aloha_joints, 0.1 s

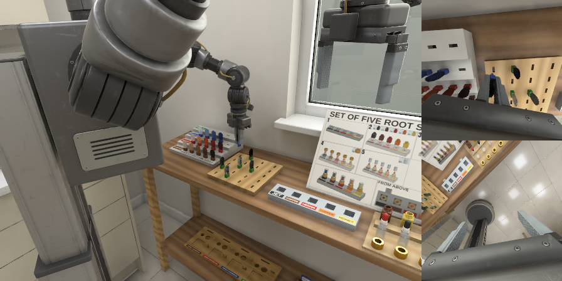R joints -30 140 51 118 -75 40 157, 430 -324 471, 0 0 -100, 0 -100 0, 110. L joints 85 35 -111 83 -66 -2 -30, 557 309 95, 0 0 -100, 18 -98 0, 11. Torso joints 828. Base. Camera 54 -639 584, 33 85 -41, 92 -38 -6
[1.489, 0.606, -1.932, 1.456, -1.156, -0.027, -0.532, 0.10, -0.524, 2.438, 0.886, 2.051, -1.305, 0.694, 2.741, 1.00, 0.828, 0.000, 0.000, 0.000]

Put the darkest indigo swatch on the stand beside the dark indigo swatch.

[1.543, 0.637, -1.971, 1.502, -1.152, 0.002, -0.771, 0.00, -0.521, 2.439, 0.886, 2.050, -1.307, 0.698, 2.739, 1.00, 0.826, 0.000, 0.000, 0.000]
